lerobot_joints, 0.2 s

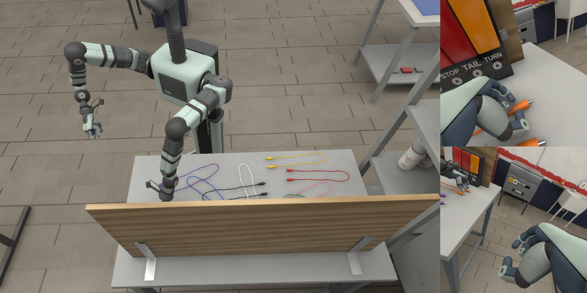R joints 129 17 -44 121 -68 -1 -39, 404 -290 154, -11 41 -91, 97 26 0, 10, tips 14 24 91, 15 55 92, 5 37 63, -9 34 56. L joints 103 -2 9 92 13 35 52, 589 144 9, 31 -41 -86, -79 -61 1, 10, tips 15 -24 91, 15 -55 92, 5 -36 62, -9 -34 56. Torso joints 824. Base. Camera 866 684 1247, -50 -31 -81, -49 87 -3
{"right_j1.pos": 129.4, "right_j2.pos": 17.3, "right_j3.pos": -44.5, "right_j4.pos": 120.6, "right_j5.pos": -67.6, "right_j6.pos": -1.4, "right_j7.pos": -39.4, "right_grip.pos": 12, "right_thumb_x.pos": 14.4, "right_thumb_y.pos": 23.5, "right_thumb_z.pos": 90.8, "right_index_x.pos": 14.8, "right_index_y.pos": 55.1, "right_index_z.pos": 91.7, "right_middle_x.pos": 5.3, "right_middle_y.pos": 36.6, "right_middle_z.pos": 62.6, "right_ring_x.pos": -8.5, "right_ring_y.pos": 33.9, "right_ring_z.pos": 55.9, "left_j1.pos": 103.1, "left_j2.pos": -2.1, "left_j3.pos": 9.0, "left_j4.pos": 91.9, "left_j5.pos": 13.1, "left_j6.pos": 35.3, "left_j7.pos": 51.7, "left_grip.pos": 12, "left_thumb_x.pos": 14.6, "left_thumb_y.pos": -23.7, "left_thumb_z.pos": 90.6, "left_index_x.pos": 14.6, "left_index_y.pos": -55.4, "left_index_z.pos": 91.6, "left_middle_x.pos": 5.3, "left_middle_y.pos": -36.4, "left_middle_z.pos": 62.3, "left_ring_x.pos": -8.7, "left_ring_y.pos": -34.0, "left_ring_z.pos": 55.5, "t1.pos": 824.2, "forward.pos": 0.0, "left.pos": 0.0, "turn_left.pos": 0.0}

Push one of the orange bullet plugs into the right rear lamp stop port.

{"right_j1.pos": 129.3, "right_j2.pos": 17.3, "right_j3.pos": -44.5, "right_j4.pos": 120.6, "right_j5.pos": -67.6, "right_j6.pos": -1.4, "right_j7.pos": -39.4, "right_grip.pos": 12, "right_thumb_x.pos": 14.4, "right_thumb_y.pos": 22.9, "right_thumb_z.pos": 90.4, "right_index_x.pos": 14.8, "right_index_y.pos": 55.3, "right_index_z.pos": 91.8, "right_middle_x.pos": 5.3, "right_middle_y.pos": 36.4, "right_middle_z.pos": 63.1, "right_ring_x.pos": -8.5, "right_ring_y.pos": 33.8, "right_ring_z.pos": 56.3, "left_j1.pos": 102.0, "left_j2.pos": -2.2, "left_j3.pos": 9.0, "left_j4.pos": 90.9, "left_j5.pos": 13.1, "left_j6.pos": 35.5, "left_j7.pos": 51.6, "left_grip.pos": 12, "left_thumb_x.pos": 14.4, "left_thumb_y.pos": -23.0, "left_thumb_z.pos": 90.4, "left_index_x.pos": 14.6, "left_index_y.pos": -55.3, "left_index_z.pos": 91.1, "left_middle_x.pos": 5.2, "left_middle_y.pos": -36.2, "left_middle_z.pos": 62.8, "left_ring_x.pos": -8.7, "left_ring_y.pos": -34.0, "left_ring_z.pos": 55.6, "t1.pos": 824.2, "forward.pos": 0.0, "left.pos": 0.0, "turn_left.pos": 0.0}
